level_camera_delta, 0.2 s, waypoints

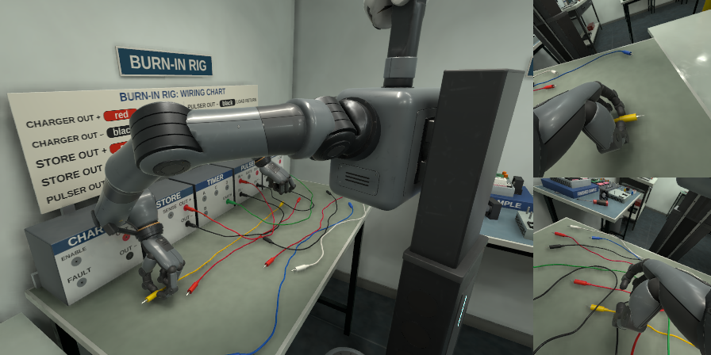R 56 414 1026, 7 94 34, 83 14 -54, 13, tips 17 26 108, 26 67 109, 6 43 75, -13 41 66. L -256 484 542, -20 94 -27, -96 -14 25, 0, tips 16 -34 107, 25 -56 108, 6 -44 64, -13 -41 57. Base. Camera 495, 0 33 94, 100 0 0

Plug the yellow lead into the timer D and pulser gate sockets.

R471490468500509500499t499500500i500500500m500500500r500500500 L499487454500489500500t502493498i499507497m500500500r500500500 B500500500
